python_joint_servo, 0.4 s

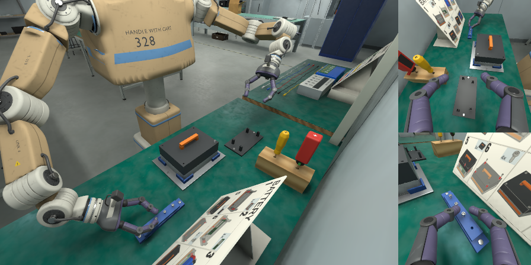R joints 34 46 -53 47 -38 38 112, 470 -336 50, 49 71 -50, 82 -57 0, 16, tips 0 -16 146, 0 16 147. L joints 56 49 -47 89 -72 16 132, 440 200 243, 13 -76 -64, -98 -18 0, 62, tips 0 40 146, 0 -39 146. Torso joints 598. Base. Camera 738 -422 578, -55 55 -63, 70 71 2
right.servo_j([0.601, 0.801, -0.930, 0.817, -0.670, 0.665, 1.949])
right.gripper.move(0.016)
right.move_thumb(0.000, -0.016, 0.146)
right.move_index(0.000, 0.016, 0.147)
left.servo_j([0.972, 0.864, -0.812, 1.557, -1.248, 0.273, 2.310])
left.gripper.move(0.062)
left.move_thumb(0.000, 0.040, 0.146)
left.move_index(0.000, -0.039, 0.146)
torso.move(0.598)
base.move(0.000, 0.000, 0.000)

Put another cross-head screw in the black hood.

right.servo_j([0.592, 0.798, -0.926, 0.819, -0.665, 0.663, 1.946])
right.move_index(0.000, 0.015, 0.146)
base.move(0.000, 0.000, 0.001)
